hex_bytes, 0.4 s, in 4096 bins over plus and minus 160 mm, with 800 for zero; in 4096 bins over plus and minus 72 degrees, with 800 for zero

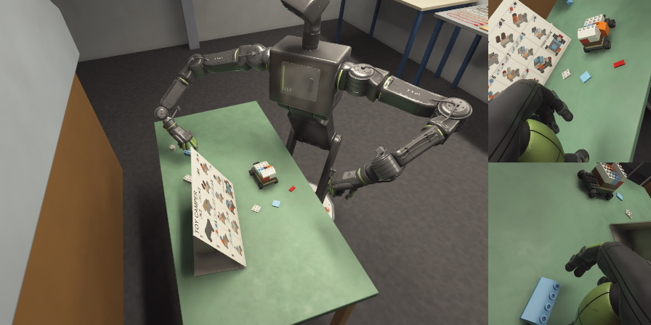R -338 977 1130, 0 100 -1, 90 0 -44, 74, tips 15 3 124, 23 91 126, 7 91 125, -10 40 66, -22 39 60. L 303 832 678, 0 100 1, 91 1 -42, 25, tips 16 -19 124, 15 -74 125, 6 -44 74, -10 -40 66, -22 -39 59. Base. Camera 1773, -3 69 72, 100 5 0

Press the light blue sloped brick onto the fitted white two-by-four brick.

8827EA93E7FF8037EF3C4800800800800800800800800800800800800800800800800800800800800800BE6800800800800800800800800800800800800800800800800800800
